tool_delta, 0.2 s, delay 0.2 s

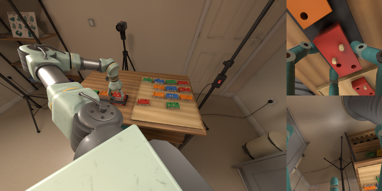R 379 281 -119, 0 100 0, -57 0 82, 142, tips 0 -82 147, 71 41 147, -71 41 147. L -188 510 504, -1 100 0, 15 0 99, 57, tips 0 40 147, 30 -18 146, -30 -18 146. Base. Head 55 45. Camera 576, 0 71 71, 100 0 0

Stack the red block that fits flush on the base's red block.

R500500500500500500500 L499500482500500500512t500507500i507496500m493496500 B500500500
